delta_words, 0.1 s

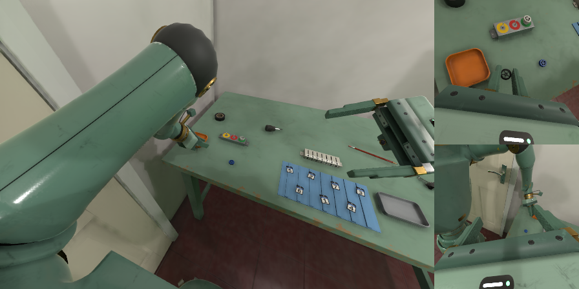R 236 182 196, -96 28 8, -3 -37 93, 110. L -57 432 449, 57 74 37, 55 0 -84, 23. Camera 494, 0 70 71, 100 0 0

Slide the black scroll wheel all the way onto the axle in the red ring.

R right 0 L right 42 up 6 away 22 cw 7 close 23
